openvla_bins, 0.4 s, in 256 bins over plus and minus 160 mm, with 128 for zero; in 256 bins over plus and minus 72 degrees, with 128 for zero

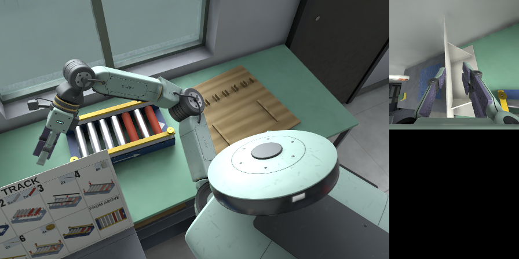R -416 70 900, -47 86 18, -34 -37 87, 36. Base. Camera 1083, 5 -58 -81

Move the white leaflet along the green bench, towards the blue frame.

132 138 117 126 119 129 77 128 128 128
